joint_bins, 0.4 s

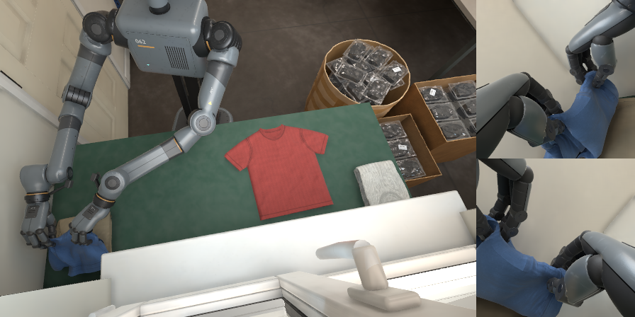R joints 35 34 -20 76 32 -29 11, 797 -265 111, 55 12 -82, 80 19 57, 3, tips 17 42 121, 25 61 125, 6 60 125, -13 53 121. L joints 60 3 -54 50 -9 -30 65, 767 -158 118, 53 -23 -82, -75 33 -57, 1, tips 16 -41 122, 24 -58 125, 6 -59 126, -13 -52 122. Torso joints 579. Base. Camera 768 350 974, -37 -4 -93, -13 99 1

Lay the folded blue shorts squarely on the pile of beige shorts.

125 129 128 133 126 119 131 0 128 128 128 128 128 128 128 128 128 128 128 128 127 129 125 134 139 120 121 0 128 128 128 128 128 128 128 128 128 128 128 128 128 128 128 128
